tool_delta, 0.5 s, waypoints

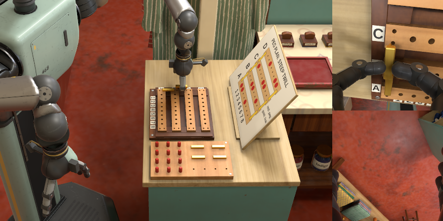R -254 1018 812, 0 100 0, 44 0 90, 126, tips 0 -75 145, 23 74 147, 0 74 147, -23 74 147. L 76 1265 1540, -1 100 7, 2 7 -100, 6, tips 0 14 129, 23 -86 140, 0 -10 131, -23 -86 141. Base. Camera 1300, 1 67 74, 100 -1 0

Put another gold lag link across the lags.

R500500500t500500500i500500500m500500500r500500500 L501504502500500500494t500497499i500500500m500503498r500500500 B500500500
